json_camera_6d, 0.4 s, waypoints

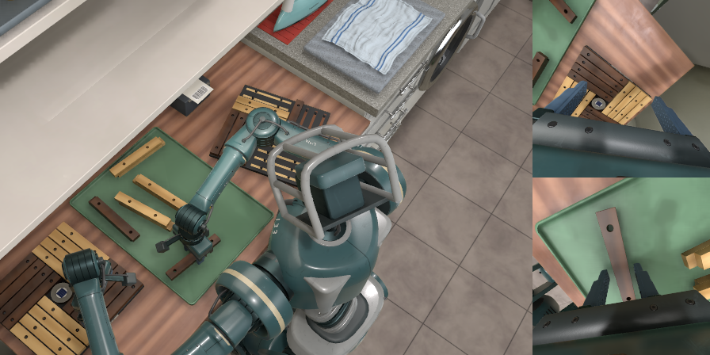R -198 208 1630, -7 51 86, -68 -65 33, 42. L -382 284 1367, -6 51 86, -18 84 -51, 110. Base. Camera 2399, 6 -51 -86
{"right": {"position": [-0.198, 0.208, 1.630], "rotation": [-0.726, 0.566, -0.391, -0.685, -0.649, 0.330], "gripper": 0.042}, "left": {"position": [-0.382, 0.284, 1.367], "rotation": [0.981, 0.188, -0.041, -0.182, 0.838, -0.514], "gripper": 0.110}, "base": [0.000, 0.000, 0.000]}

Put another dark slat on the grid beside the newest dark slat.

{"right": {"position": [-0.199, 0.211, 1.636], "rotation": [-0.725, 0.566, -0.392, -0.685, -0.649, 0.330], "gripper": 0.042}, "left": {"position": [-0.382, 0.284, 1.367], "rotation": [0.981, 0.188, -0.041, -0.182, 0.838, -0.514], "gripper": 0.110}, "base": [0.000, 0.000, 0.000]}
